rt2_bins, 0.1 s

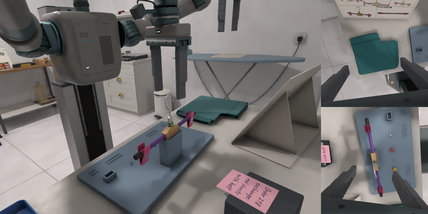R 595 -92 246, 0 0 -100, -97 25 0, 89. L 560 369 396, 0 0 -100, 0 -100 0, 128. Camera 918 -494 396, -62 70 -36, 76 65 -5

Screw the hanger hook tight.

0 128 128 139 128 128 128 66 128 128 128 128 128 128 0
